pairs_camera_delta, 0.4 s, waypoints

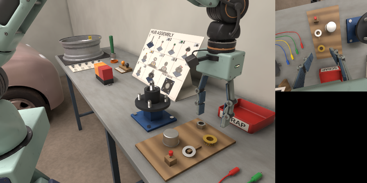R 213 63 546, 5 90 42, -56 -32 76, 70. Camera 415, -6 -90 -42

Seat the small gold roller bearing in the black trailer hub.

position x=+2 y=+27 z=+13 rotation rx=-0.1 ry=+0.1 rz=-0.4
